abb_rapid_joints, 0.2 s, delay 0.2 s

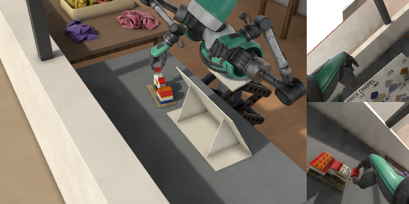R joints 141 41 -101 139 -102 89 -74, 416 -66 131, 1 -1 -100, 99 -14 1, 14, tips 15 28 124, 15 69 125, 7 45 62, -10 42 56, -22 42 51. L joints 145 94 -58 119 104 -95 22, 374 352 404, 35 -6 -94, -92 16 -35, 24, tips 15 -20 124, 15 -74 125, 6 -43 74, -10 -40 66, -21 -39 60. Torso joints 110. Base. Camera 1150 1347 1189, -35 -69 -63, -90 45 0
T_ROB_R: MoveAbsJ [141.3,40.8,-100.7,139.5,-101.6,89.0,-74.4], vmax, fine, tool0;
T_ROB_R: g_MoveTo 13.8;
T_ROB_R: Set_thumb [15.0,28.5,124.1];
T_ROB_R: Set_index [15.2,69.1,125.0];
T_ROB_R: Set_middle [6.5,45.4,62.4];
T_ROB_R: Set_ring [-9.9,42.5,55.8];
T_ROB_R: Set_little [-21.9,42.1,50.5];
T_ROB_L: MoveAbsJ [144.6,93.7,-57.7,119.3,104.2,-95.2,22.4], vmax, fine, tool0;
T_ROB_L: g_MoveTo 23.7;
T_ROB_L: Set_thumb [14.7,-19.9,124.0];
T_ROB_L: Set_index [14.8,-73.8,125.3];
T_ROB_L: Set_middle [6.1,-43.4,74.2];
T_ROB_L: Set_ring [-10.3,-40.2,65.7];
T_ROB_L: Set_little [-21.4,-39.2,59.7];
Set_torso [110.0];
Set_base [0.0,0.0,0.0];

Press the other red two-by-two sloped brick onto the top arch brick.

T_ROB_R: MoveAbsJ [138.7,38.6,-103.1,139.6,-105.8,88.0,-71.8], vmax, fine, tool0;
T_ROB_R: g_MoveTo 0.0;
T_ROB_R: Set_thumb [16.9,49.9,116.7];
T_ROB_R: Set_index [18.7,47.3,118.1];
T_ROB_R: Set_middle [6.5,44.6,62.9];
T_ROB_R: Set_ring [-10.4,42.0,56.4];
T_ROB_R: Set_little [-21.5,42.1,50.4];
T_ROB_L: g_MoveTo 23.5;
T_ROB_L: Set_thumb [14.8,-19.2,124.0];
T_ROB_L: Set_index [14.7,-73.4,125.2];
T_ROB_L: Set_middle [6.0,-43.6,74.5];
T_ROB_L: Set_ring [-10.4,-40.3,65.5];
T_ROB_L: Set_little [-20.7,-39.2,59.2];
Set_base [-0.1,0.2,0.0];
